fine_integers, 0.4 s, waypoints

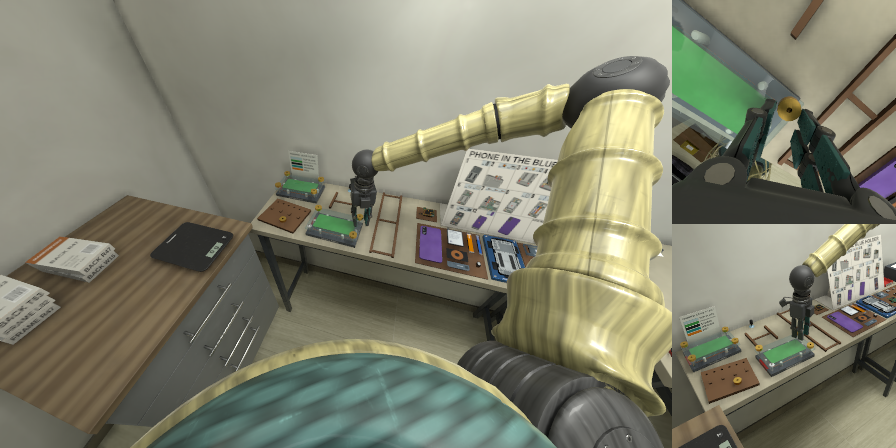R 666 -312 70, 0 -1 -100, -26 -97 1, 31. Base. Head -19 46. Camera 126 -27 665, 66 -23 -72, -33 -95 0
66624,-31151,6986,31082,-4052,-61,3136,0,0,0,-3312,8025

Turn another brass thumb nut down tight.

68699,-32138,6978,31081,-4045,-69,3137,-2,0,3,-3288,8023
